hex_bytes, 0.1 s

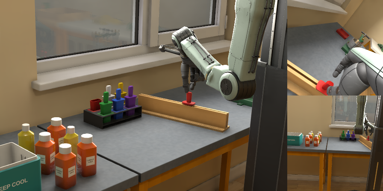R 213 550 1950, 0 100 0, 54 0 84, 15, tips 19 32 149, 20 80 150, 8 52 89, -13 49 79. Base. Camera 702, 1 29 96, 100 -3 0

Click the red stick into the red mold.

7FB7FA880800800800ED3800800800800800800800800800800800800800800800
